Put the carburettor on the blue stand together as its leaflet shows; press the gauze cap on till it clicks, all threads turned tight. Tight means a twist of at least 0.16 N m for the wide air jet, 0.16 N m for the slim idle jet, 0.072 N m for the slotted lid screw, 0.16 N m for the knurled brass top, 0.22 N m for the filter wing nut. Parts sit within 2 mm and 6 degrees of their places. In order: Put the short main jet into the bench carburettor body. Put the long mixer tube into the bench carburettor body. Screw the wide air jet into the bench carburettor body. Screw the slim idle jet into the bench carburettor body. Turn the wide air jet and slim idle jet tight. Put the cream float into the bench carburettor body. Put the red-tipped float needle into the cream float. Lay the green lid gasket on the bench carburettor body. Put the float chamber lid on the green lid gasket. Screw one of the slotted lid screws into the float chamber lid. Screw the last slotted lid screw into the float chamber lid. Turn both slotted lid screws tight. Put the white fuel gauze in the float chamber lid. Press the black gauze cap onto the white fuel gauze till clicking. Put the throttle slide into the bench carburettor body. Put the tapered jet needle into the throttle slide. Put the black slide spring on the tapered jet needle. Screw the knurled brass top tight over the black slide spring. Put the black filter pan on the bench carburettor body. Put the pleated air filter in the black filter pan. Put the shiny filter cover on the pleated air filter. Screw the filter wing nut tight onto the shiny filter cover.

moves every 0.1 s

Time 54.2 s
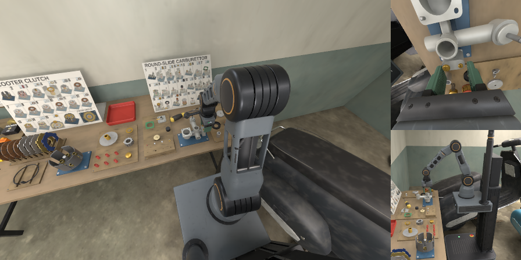C554 R514647362501600500473500596045e526541301 E483554

R478500497
R479500496
R488500493
R498500491
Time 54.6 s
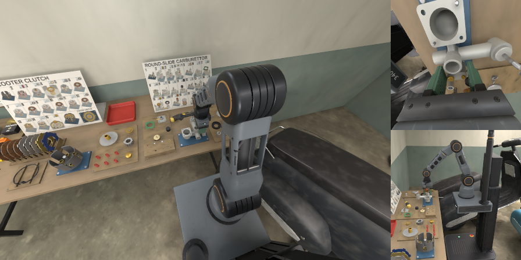C554 R508647359501600500473500596044e525540300 E483554

R510500495
R518499502
R522500503
R521500504
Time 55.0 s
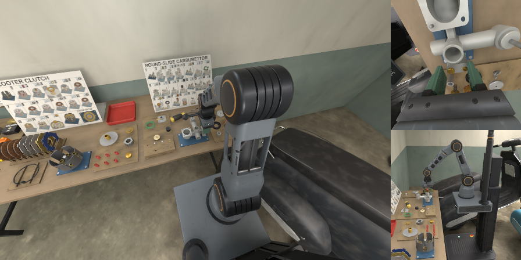C554 R515647360500600501473499596045e526540299 E483554

R513500507
R502500509
R490500505
R482500499
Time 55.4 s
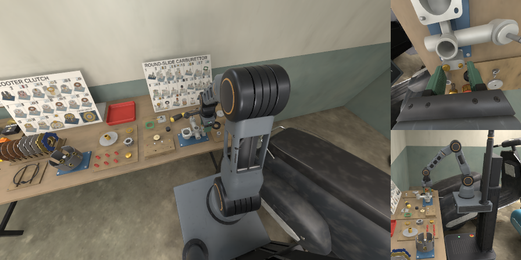C554 R514647363501600500473500596045e526541301 E483554

R478500497
R479500496
R487500493
R498500491
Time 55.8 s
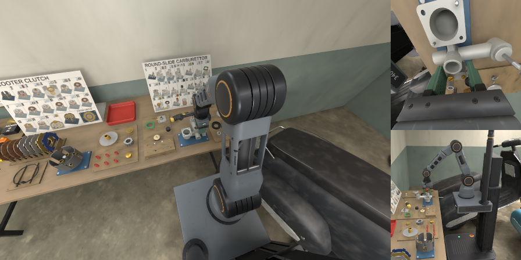C554 R508647360501600500473500596044e524540300 E483554

R510500495
R518499502
R522500503
R521500504
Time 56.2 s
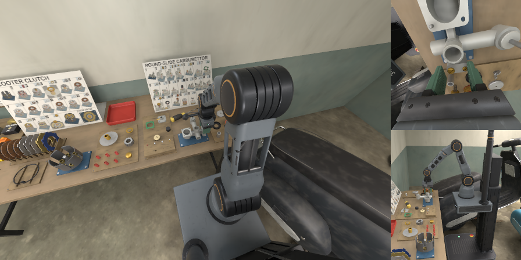C554 R515647360500600501473499596045e526540299 E483554

R513500507
R502500509
R490500505
R482500499
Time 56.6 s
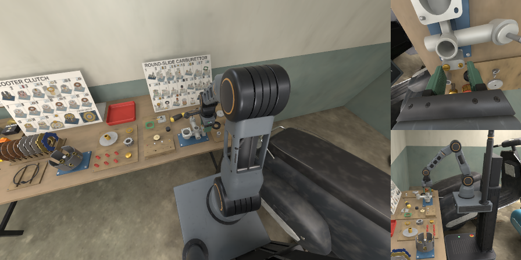C554 R514647363501600500473500596045e526541301 E483554

R478500497
R479500496
R487500493
R498500491
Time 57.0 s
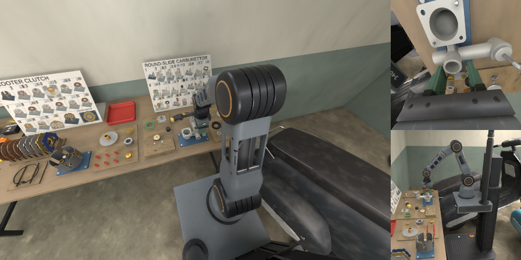C554 R508647360501600500473500596044e524540300 E483554

R510500495
R518499502
R522500503
R521500503
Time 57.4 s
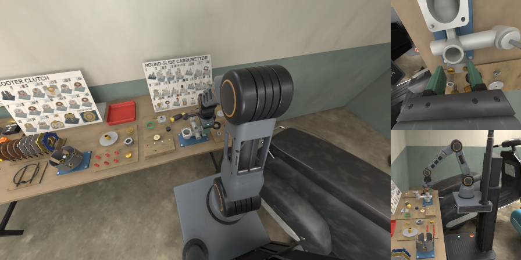C554 R515647360500600501473499596045e527540299 E483554

R514500501
R507500499
hold
hold
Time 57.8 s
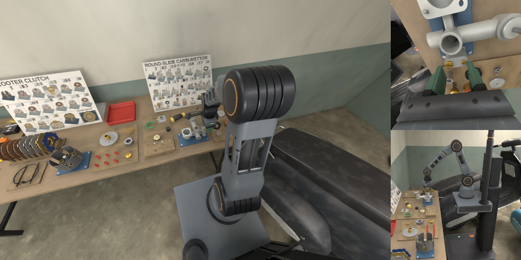C554 R517647361500600501473499596045e527540299 E483554

R499500503
R496500508
R489500505
R483500498
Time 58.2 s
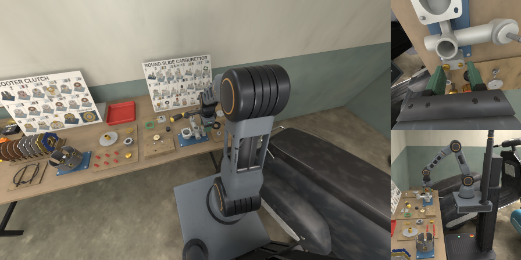C554 R514647362501600500473500596045e526541301 E483554

R478500496
R479500496
R487500493
R498500491
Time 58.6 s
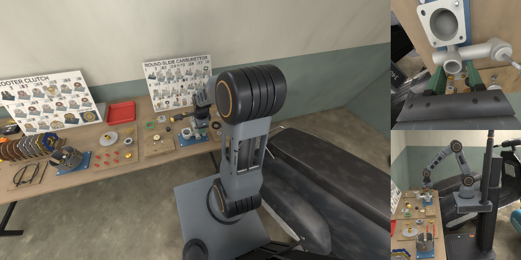C554 R508647359501600500473500596044e524540300 E483554

R510500495
R518499502
R522500503
R522500504
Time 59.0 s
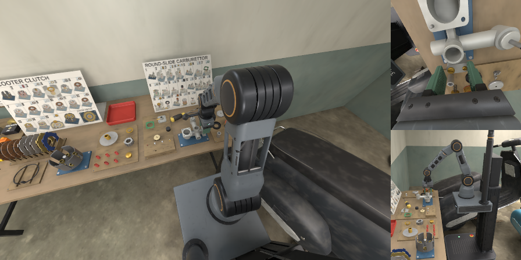C554 R515647360500600501473499596045e527540299 E483554

R513500507
R502500509
R490500505
R482500499
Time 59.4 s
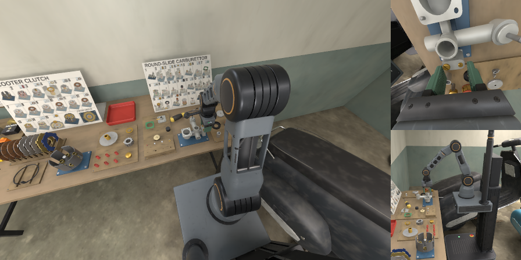C554 R514647363501600500473500596045e526541301 E483554

R478500496
R479500496
R488500493
R498500491
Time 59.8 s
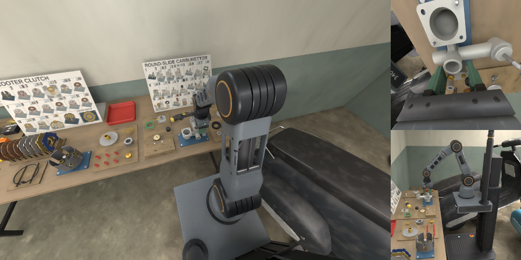C554 R508647359501600500473500596044e524540300 E483554

R509500495
R518499502
R522500503
R522500504
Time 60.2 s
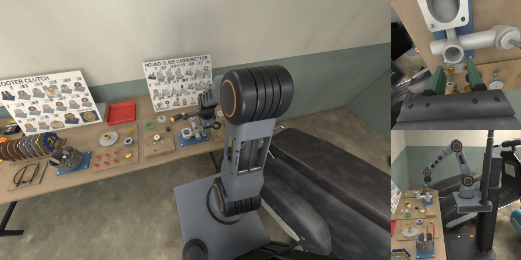C554 R515647360500600501473499596045e526540299 E483554

R513500507
R502500509
R490500505
R482500499
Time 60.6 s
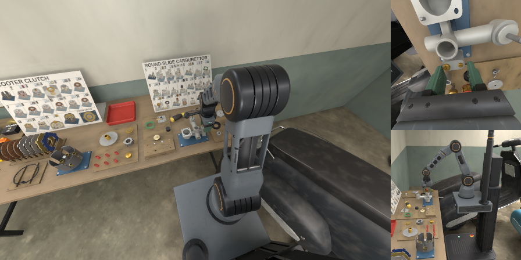C554 R514647363501600500473500596045e526541301 E483554

R479500497
R479500496
R487500493
R498499491
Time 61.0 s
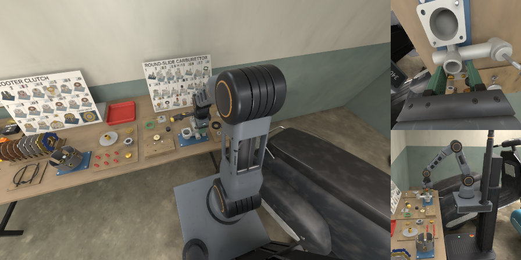C554 R508647359501600500473500596044e524540300 E483554

R510500495
R518500502
R522500503
R522500504
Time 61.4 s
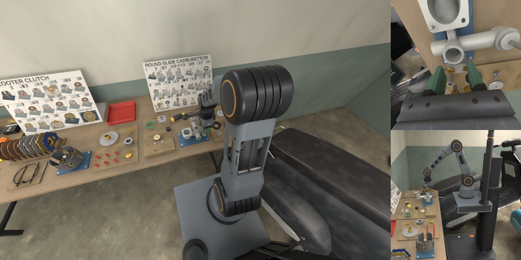C554 R515647360500600501473499596045e527540299 E483554

R514500507
R504500509
R491500505
R482500499
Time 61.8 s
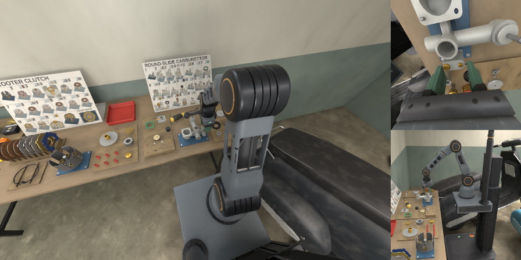C554 R514647362500600500473500596045e526540301 E483554

R479500497
R480500496
R488500493
R498500491
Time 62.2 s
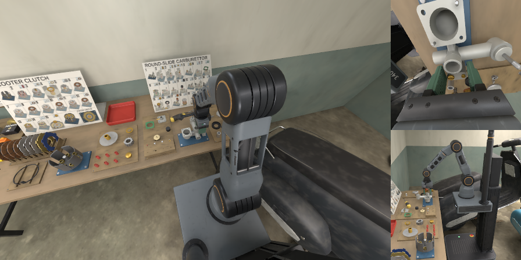C554 R508647359501600500473500596044e524540300 E483554

R510500495
R518499502
R522500503
R521500504
